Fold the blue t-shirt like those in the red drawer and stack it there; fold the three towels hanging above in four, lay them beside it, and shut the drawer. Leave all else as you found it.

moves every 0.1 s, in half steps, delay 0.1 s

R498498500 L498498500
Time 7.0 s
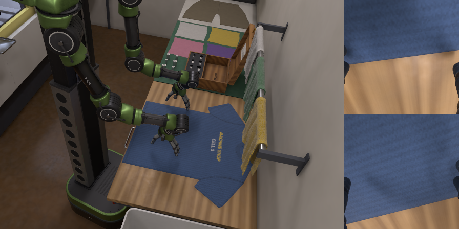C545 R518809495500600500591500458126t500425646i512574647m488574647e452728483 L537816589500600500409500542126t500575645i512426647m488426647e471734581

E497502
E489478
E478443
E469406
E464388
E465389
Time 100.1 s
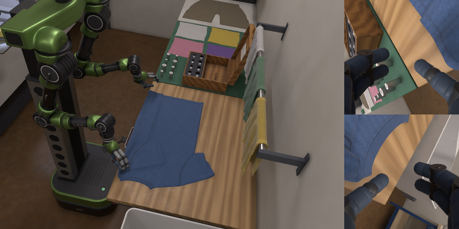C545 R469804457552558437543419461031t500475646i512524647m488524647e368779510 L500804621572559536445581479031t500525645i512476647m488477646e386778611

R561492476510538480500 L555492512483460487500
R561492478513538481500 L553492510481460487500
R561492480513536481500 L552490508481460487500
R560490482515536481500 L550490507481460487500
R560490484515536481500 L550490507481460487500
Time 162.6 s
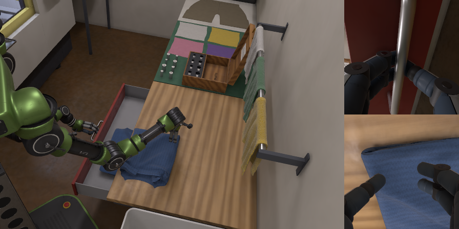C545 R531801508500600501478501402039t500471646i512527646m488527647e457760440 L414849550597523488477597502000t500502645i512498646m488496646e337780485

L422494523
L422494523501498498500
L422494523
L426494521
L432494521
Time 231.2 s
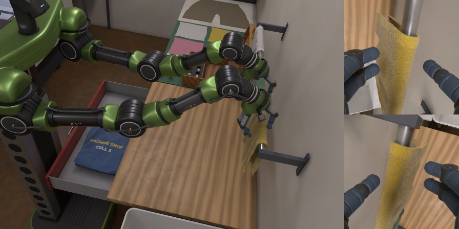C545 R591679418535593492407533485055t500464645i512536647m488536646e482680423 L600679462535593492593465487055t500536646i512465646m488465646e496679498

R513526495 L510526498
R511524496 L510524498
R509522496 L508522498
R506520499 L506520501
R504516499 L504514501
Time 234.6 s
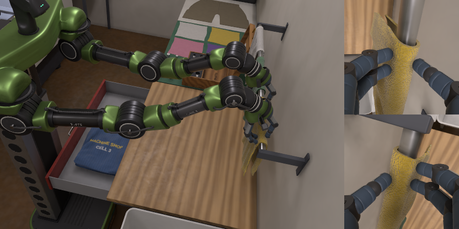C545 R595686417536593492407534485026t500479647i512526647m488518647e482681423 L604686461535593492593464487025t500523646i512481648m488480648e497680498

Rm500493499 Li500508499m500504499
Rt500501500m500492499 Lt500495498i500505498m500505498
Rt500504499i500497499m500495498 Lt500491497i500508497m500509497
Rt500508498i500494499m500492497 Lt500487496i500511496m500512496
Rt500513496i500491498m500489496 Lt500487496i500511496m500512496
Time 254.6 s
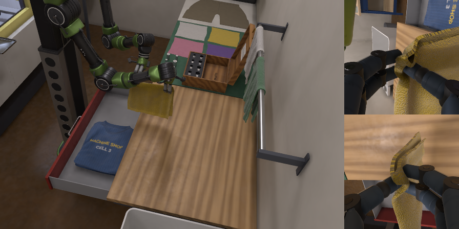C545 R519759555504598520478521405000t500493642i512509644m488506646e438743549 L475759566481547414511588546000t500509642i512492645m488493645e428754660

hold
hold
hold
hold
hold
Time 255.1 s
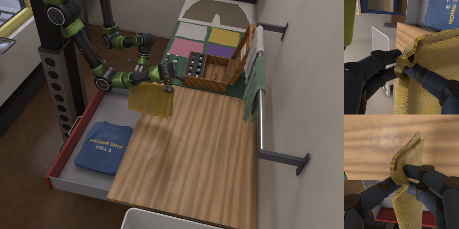C545 R519759555504598520478521405000t500493642i512509644m488506646e438743549 L475759566481547414511588546000t500509642i512492645m488493645e428754660

hold
hold
hold
hold
hold
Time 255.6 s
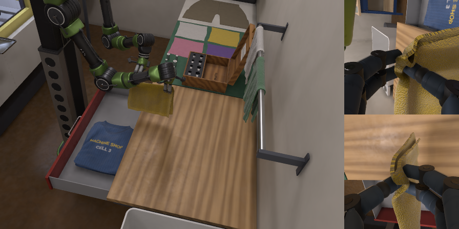C545 R519759555504598520478521405000t500493642i512509644m488506646e438743549 L475759566481547414511588546000t500509642i512492645m488493645e428754660

hold
hold
hold
hold
hold
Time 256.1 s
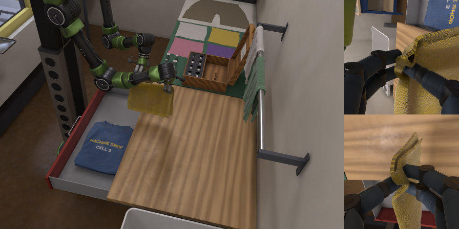C545 R519759555504598520478521405000t500493642i512509644m488506646e438743549 L475759566481547414511588546000t500509642i512492645m488493645e428754660

hold
hold
hold
hold
hold
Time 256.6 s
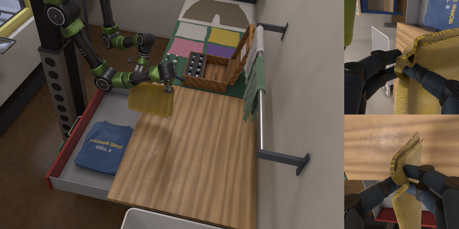C545 R519759555504598520478521405000t500493642i512509644m488506646e438743549 L475759566481547414511588546000t500509642i512492645m488493645e428754660

hold
hold
hold
hold
hold
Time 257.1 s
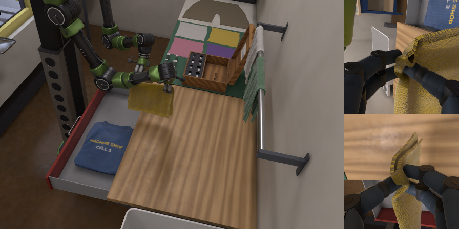C545 R519759555504598520478521405000t500493642i512509644m488506646e438743549 L475759566481547414511588546000t500509642i512492645m488493645e428754660

hold
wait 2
R498510502498500500500 L500510502
R501522504496500501500 L500522502502500500500
R503538505494498501500 L503538505504498499500
R506550511492498502500 L506550507504498499500
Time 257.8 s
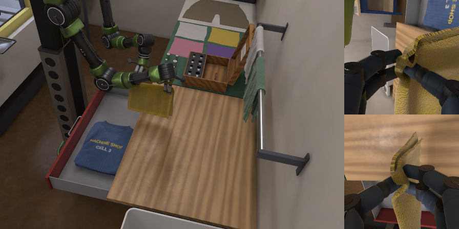C545 R519760555504598520478520404000t500493642i512509644m488506646e437744549 L475760566481547414511588546000t500509642i512492645m488493645e427754660

R506558519488498501500 L507560513506498499500
R508562529484498501500 L507564521508498498500
R509560541480500500500m500481490 L506560538508500498500
R509554551478500501500 L508554549508500498500
R508550558476500501500 L510550557508500498500
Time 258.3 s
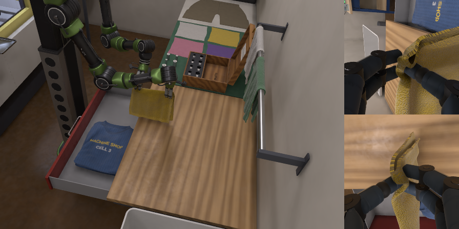C545 R521771558503599513479513403000t500493642i512509644m488506646e436745553 L477771568482551416511586550000t500509642i512492645m488493645e425755663

R509550561476500501500 L510550557508500498500
R511550561476500501500 L510550557510498498500
R510552559476500501500 L510552557510498498500
R510550559476500501500 L510552555510500498500
R510552559476500501500 L510552555510500498500
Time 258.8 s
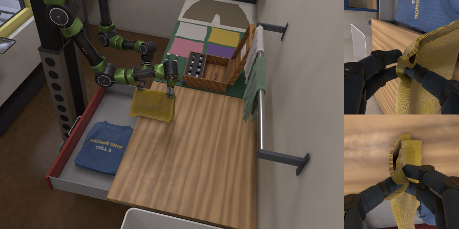C545 R524783571501600494479494402000t500493641i512509644m488506646e435746560 L480783580483556419512583555000t500509642i512492645m488493645e420755667

R510552559476502501500 L508552556510500498500
R509552560476502501500 L508552556510500498500
R509552560476502501500t500516492 L508552556510500498500
R508552558476500501500 L510552555510500498500
R510552557476500501500 L510552555510500498500
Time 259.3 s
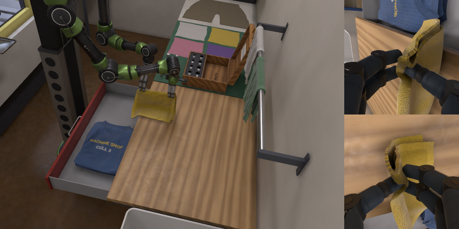C545 R526793581499597478478478405000t500493641i512509644m488506646e438744568 L482793591483561423513579560000t500509642i512492645m488493645e416755670

R510552557476500501500 L510552555510500498500
R510552559476502501500 L510552555510500498500
R510552559476502501500 L509552553510500498500
R510552557478500501500 L509552553509498496500
R508552556482500500500 L509550553509498496500t500483491
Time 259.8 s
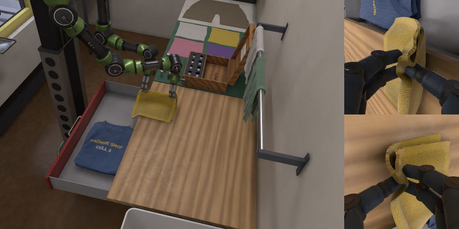C545 R529806594497591459478459411000t500494641i512509644m488506646e444739577 L485806604484567427514574565000t500510642i512492645m488493645e414755672

R507548554 L509548551508500498500
R508544547493500497500 L508544547508500498500
R506536540 L506538538506500499500
R504528530498500498500 L502528530506500499500
R500516518 L500518518
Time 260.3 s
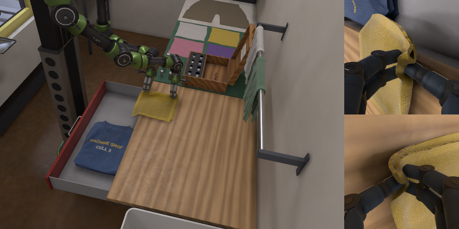C545 R531816605497587450478451416000t500494641i512509644m488506646e453730587 L487816614485571431515571569000t500510642i512492645m488493645e412755672

L498508509
hold
hold
hold
hold
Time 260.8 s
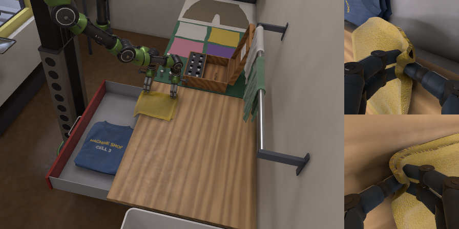C545 R531818607497586450478451416000t500494641i512509644m488506646e456726589 L487818617485572432515570570000t500510642i512492645m488493645e412755672

hold
L502498498
R497498497
L501498496
hold
hold
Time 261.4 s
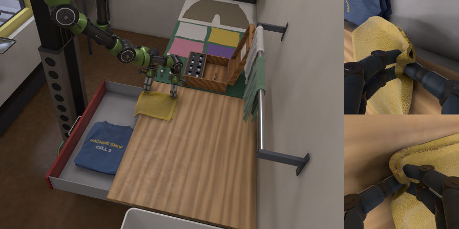C545 R531818607497586450478451416000t500494641i512509644m488506646e456726589 L488818616485572432515570570000t500510642i512492645m488493645e413755672

hold
Rt500515492m500481491 Lt500483492
Rt500505497i500498498m500492495 Lt500493497i500506497m500504497
Rt500484503i500515502m500514500 Lt500513502i500486501m500485501
Rt500471504i500525502m500528500 Lt500527504i500473502m500477502
Rt500467504i500527502m500527501 Lt500530503i500471501m500470502
Ri500518501m500523500 Lt500521501
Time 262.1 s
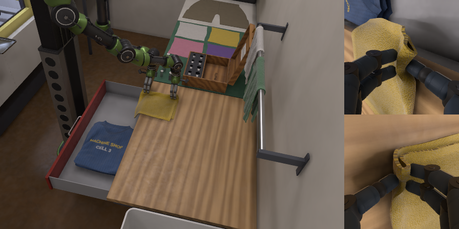C545 R531818607497586450478451416019t500482644i512520646m488516646e456726589 L488818616485572432515569570020t500519644i512482646m488483646e413755672

R498498498t500488500m500511500 Lt500514500i500490499m500488499
Rt500491500 Lt500512500m500496499
Rt500491501 Lt500511501
Rt500490501 Lt500507500
Rt500489501
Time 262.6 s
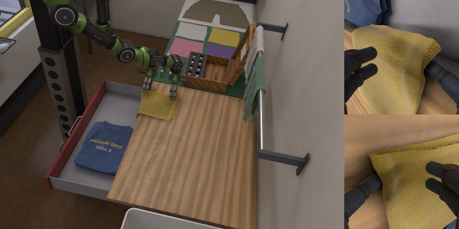C545 R531818607497587450478451416054t500466644i512538647m488537647e456726589 L487818616485572432515569570060t500539645i512462646m488462646e413755672

Rt500489501 Lt500505500
Rt500488501
Rt500487501 Lt500503500
R498502500t500487501 L503498503t500502501
R499496513t500486501 L505490513
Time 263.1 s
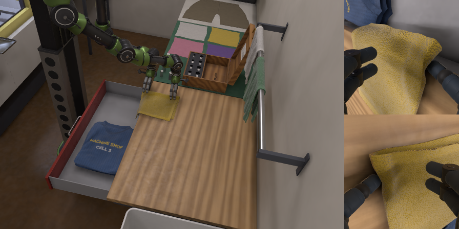C545 R532817607497587450478451416056t500465645i512538647m488538647e456726589 L487818616485572432515569571063t500541645i512462646m488462646e413755672

R501486526 L507480525500500498500t500501501
R502472536498496498500t500487501 L510470537500496498500
R499460535497492497500t500491500 L507462542499492496500t500499500
R486456513496482493500t500502500 L499464535501482494500t500499499
R469456488496472491500t500509499 L488472523500474492500t500498499
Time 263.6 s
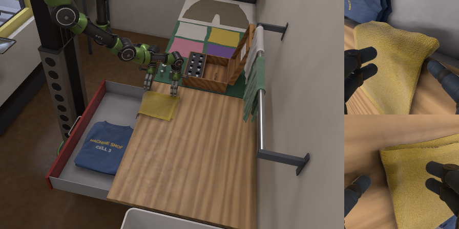C545 R532815611498586450479450416069t500452646i512538647m488538647e456726591 L488815620486572432514569571063t500542646i512462646m488462646e411755672

R450458468496466489500t500510500 L480480512500466490500
R438460456493462487500 L475484507498462488500t500498500
R429464454493462485500t500503500 L473486506498462488500
R423466453491460486500 L473488506496460489500
R416468452489462486500 L473492506496460489500
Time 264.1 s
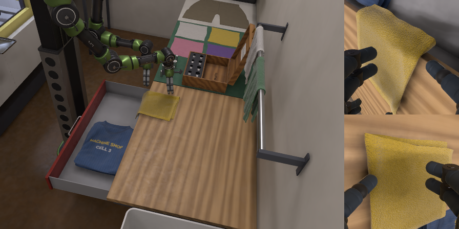C545 R524805607518584449495449414060t500461646i512538647m488538647e436743583 L486810625508572431502569572060t500539645i512462646m488462646e399753676

R412470451487462486500 L470494504494460489500
R408474452485462487500 L468494503494462489500
R404478451485462487500 L465494501492462490500
R402482451485464485500 L465496501492462490500
R399486450483464485500 L465500501489462488500
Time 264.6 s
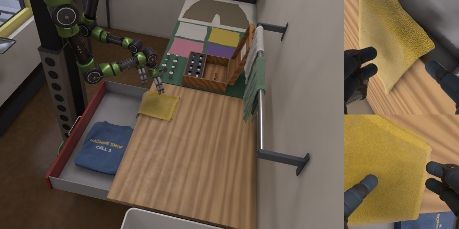C545 R507799597540577450513441420059t500461646i512538647m488538647e410753571 L481808626533567434487573567060t500539645i512462646m488462646e385749683

R400490452481466486500 L465502499489462488500
R398494454481466486500 L465504499487464488500
R401500456480466484500 L467506499487464488500
R401504456478466484500 L467508499485464487500
R405510457478468484500 L469512496485464487500
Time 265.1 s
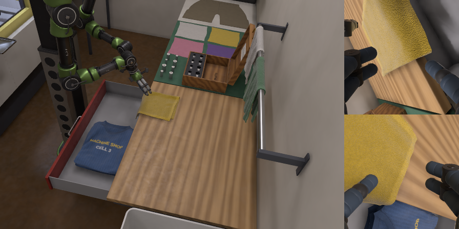C545 R486797588560565454525430433059t500461646i512538647m488538647e384755556 L474809626555559441476579557060t500539645i512462646m488462646e378743696

R407514458478468484500 L468514494483464487500
R412520461476470483500 L470518494483466485500
R417526464476470483500 L472520494483466485500
R425532467474470483500 L474522493481466486500
R432538469474470483500 L478524492480466484500
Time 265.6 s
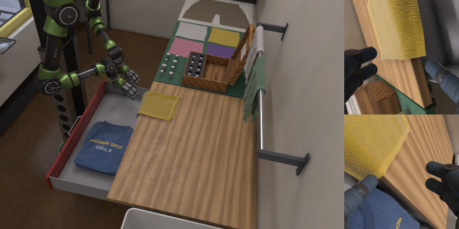C545 R469800580576551459529418450059t500461646i512538647m488538647e365747537 L469811625572548450473586542060t500539645i512462646m488462646e390740714

R439546472474472481500 L479528490480466484500
R444554475474474481500 L481530490480468484500
R457562480474474481500 L485534489478468484500
R471566488474476481500 L489536488478470482500
R484568493474478481500 L491536488478472482500
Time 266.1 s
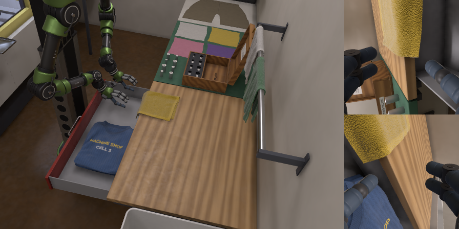C545 R455810574590532469525406475059t500461646i512538647m488538647e367741520 L464817624588531465476595522060t500539645i512462646m488462646e413744716

R491568496476480483500 L494536489480474484500
R496560499479484486500 L494530491483478487500
R496552499483486489500 L496526493487482488500
R498534500490492492500 L497516495
L498508498495494497500
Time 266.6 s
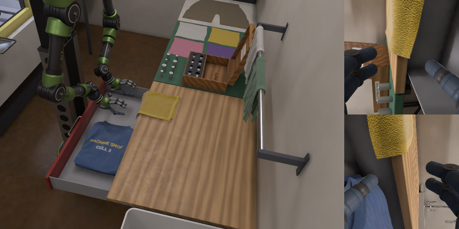C545 R453822573596516478515401494059t500461646i512538647m488538647e378744521 L464824621596516478485599505060t500539645i512462646m488462646e421749704

hold
R498500502
L500500500
L500500500
hold
hold
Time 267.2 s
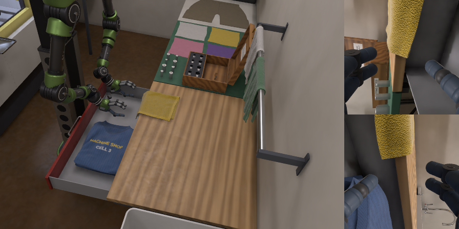C545 R453825573597514479513401496059t500461646i512538647m488538647e379745522 L463825621597514480486599503060t500539645i512462646m488462646e421750702

hold
R500500502 L500500502
R500502502498500500500
hold
R500500500
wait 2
R503504503500498498500t500497500i500503500m500504500 L502500502t500501500i500499500m500499500
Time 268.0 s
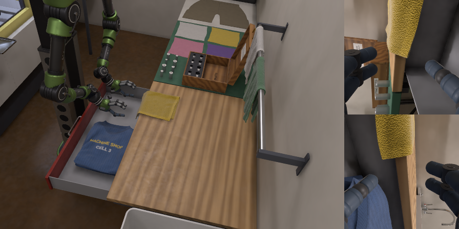C545 R453825573597514479513401497059t500461646i512538647m488538647e379745522 L464825621597514480486599503060t500539645i512462646m488462646e421750702

R508510507t500488500i500512500m500512500 L505502503500502498500
R513516512499498494500t500486500i500514500m500514500 L509504504499504496500
R517518515498496492500 L513504505499504494500t500501500
R522522518498496490500 L519504504498506492500
R528524517498494490500 L523506503498506492500
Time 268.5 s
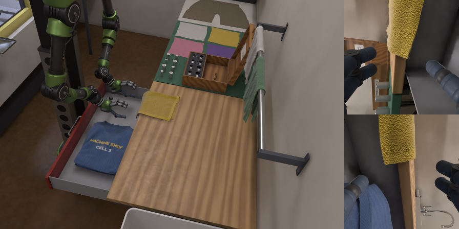C545 R456827575598510481510401498086t500448646i512551647m488551647e379747525 L465826622597512478488599502061t500540645i512461646m488462646e420750702

R533520511500494490500 L529504500498506492500
R536516505498494490500 L532504497498506492500
R539510500 L534502495
R540506496 L536502494
R543502493 L535502493
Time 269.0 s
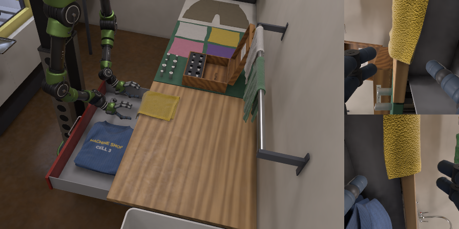C545 R463831577599504484504400500088t500447646i512552647m488552647e377749534 L472826621596507474493600502062t500540645i512461646m488462646e416750702

R543500493 L535500493
R543500491 L533500493
R542500493 L533500493
R540500494 L531500493
R535500493 L529498494
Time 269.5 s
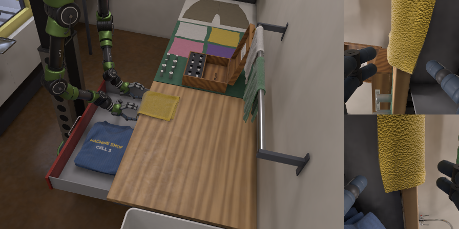C545 R472831575599503484503400500088t500447646i512552647m488552647e373751542 L479827620596507474493600502062t500540645i512461646m488462646e410751699

R529500494 L523498495
R523500495 L518500498
R516500497 L510500498
hold
hold
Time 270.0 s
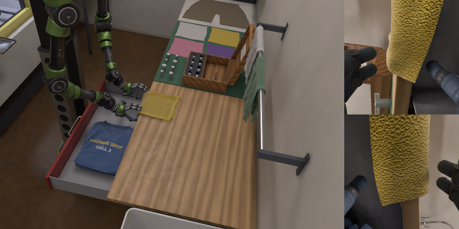C545 R478831574599503485503400500088t500447646i512552647m488552647e373752547 L483827619596507474493600502062t500540645i512461646m488462646e407751696

L500500500
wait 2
R498498500t500504500i500495500m500495500 L500498500t500495500i500505500m500505500
R498496500502500500500
R496494501t500505500i500495500m500495500 Lt500495500
R496492501t500505500i500495500m500495500 L498498500t500495500i500505500m500505500
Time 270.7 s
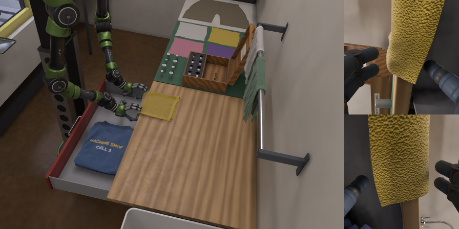C545 R478831574599504485503400499081t500450646i512548647m488548647e372752547 L484826619596507474493600502054t500536645i512465646m488465646e407751696

R496490501t500505500i500495500m500495500 L498496500t500495500i500505500m500505500
R496490501t500505500i500495500m500495500 Lt500495500
R494488501t500505500i500495500m500495500 Lt500495500i500504500m500505500
R494486501t500505500i500495500m500495500 L498498500t500495500i500504500m500505500
R492486502t500505500i500495500m500495500 L498496500t500495500i500504500
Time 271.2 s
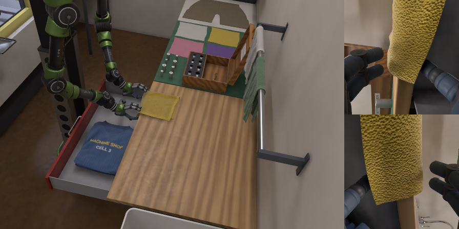C545 R477829574599504484503400499067t500457646i512542647m488542647e371751546 L484826619596507474493600502042t500529646i512470646m488471646e407751696

R490488502t500505500i500495500m500495500 Lt500495500i500504500m500504500
R490488502t500505500i500495500m500495500 L498496500t500495500i500504500m500504500
R488488502t500505500i500495500m500495500 L498496500t500495500i500504500m500504500
R488488502t500505500i500495500m500495500 L498496500t500495500i500504500m500504500
R486488503t500505500i500495500m500495500 L498496500t500495500i500504500m500504500
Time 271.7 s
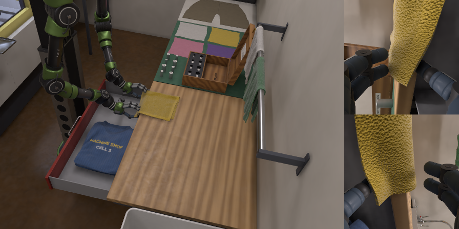C545 R475827575599504485504400499054t500464646i512535647m488535647e370750544 L483825619596507474493600502029t500522645i512476646m488477646e407751697

R486490503t500505500i500495500m500495500 L498496500t500495500i500504500m500504500
R486490503t500505500i500495500m500495500 L498496500t500495500i500504500m500504500
R487492505t500505500i500495500m500495500 L498496500t500495500i500504500m500504500
R486494503t500506500i500495500m500495500 L496496501t500495500i500504500m500504500
R486496503t500506500i500495500m500495500 L496496501t500495500i500504500m500504500
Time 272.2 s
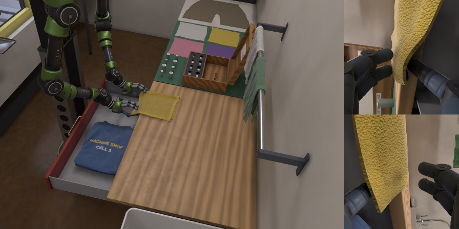C545 R473825575599504484503400499041t500470646i512529647m488529647e369749540 L483825619596507474493600502017t500516646i512481646m488482646e407751697

R486496503t500506500i500495500m500495500 L496496501t500495500i500504500m500504500
R488496502t500506500i500495500m500495500 L498496500t500495500i500504500m500505500
R488498502t500506500i500495500m500495500 Lt500494500i500504500m500505500
R490498502t500506500i500495500m500495500 Lt500494499i500504500m500505500
R492498502t500506500i500495500m500495500 Lt500493499i500505500m500506500
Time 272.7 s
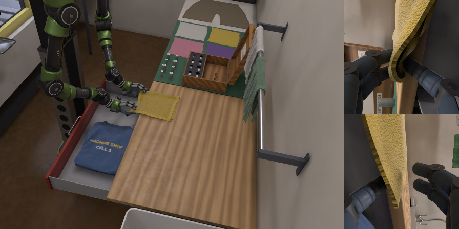C545 R470824576599504485503400499025t500479646i512522647m488521647e369749538 L483824619596507474493600502007t500510646i512485647m488486647e407751698

R494498501t500506500i500495500m500495500 Lt500497499i500506500m500507499
Rt500506500i500495500m500495500 Lt500498499m500508499
R496500501t500506500i500495500m500495500 Li500507499m500504498
R496500501t500506500i500495500m500495500 Li500508499m500503499
Rt500506500i500495500m500495500 Li500508499
